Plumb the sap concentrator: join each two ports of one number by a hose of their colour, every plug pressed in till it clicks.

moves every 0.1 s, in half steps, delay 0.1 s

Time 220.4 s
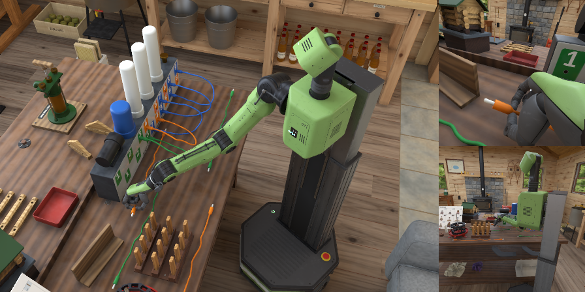C550 R416872480483588455402491519000t518537605i520554607m506543568r490540560e504842544

R512376514502488527500t502511494i502489494m500500497r500501497
R512376514504490527500t502513493i503488493m500500497
R516376512504490527500t502514492i503487492m500501498r500501498
R519376511504492527500i503487493
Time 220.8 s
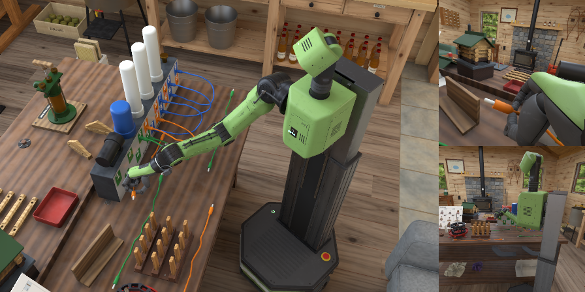C550 R418843484468584456405469510000t518537605i519553606m506544564r490541557e502840554

R521378507505492525500m500502499r500501499
R520376503505494523500r500501499
R520376501503496523500
R522376499501498520500t502515492
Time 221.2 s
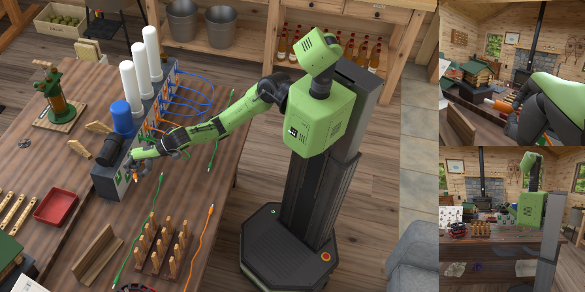C550 R422817485456578456412453505000t518537605i519553606m506545563r490543555e496835556

R522378501499500518500
R520376501495500518500
R518376501494502515500i503487492
R516376500492504513500
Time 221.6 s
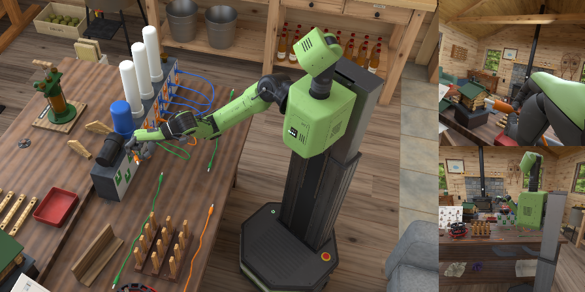C550 R425792485447571455418443506000t518537605i519553607m506545563r490543555e488829550

R514376500490504511500
R514376502489504508500
R514376504489504507500
R515376506487504504500
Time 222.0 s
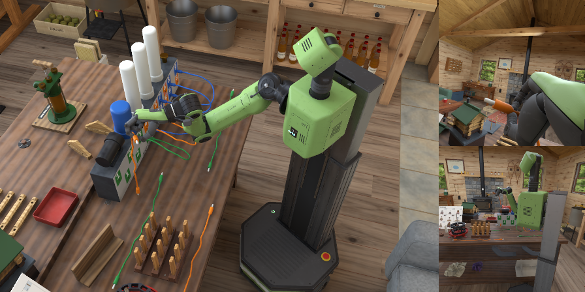C550 R428766485441564451422439513000t518537605i519553607m506545563r490543555e479817537

R518376505485502504500
R519376507484500502500
R521378507484500500500
R521384509486498498500
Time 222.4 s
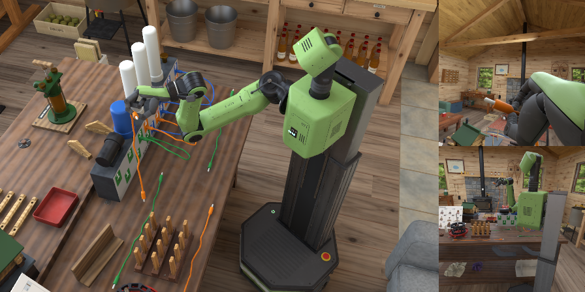C550 R432740486440558445423440520000t518537605i519553607m506545563r490543555e472799524

R521398509488498498500
R519416509490498499500
R511452506
R504482503
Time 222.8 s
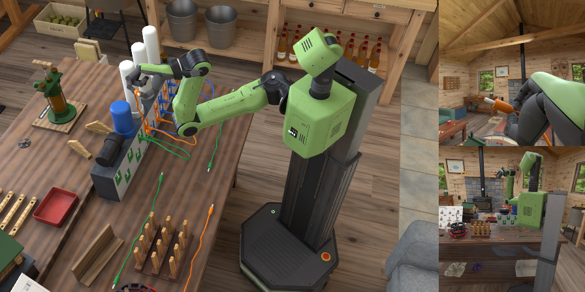C550 R435724487442555440422442523000t518537605i519553607m506545563r490543555e470786517

hold
hold
hold
hold
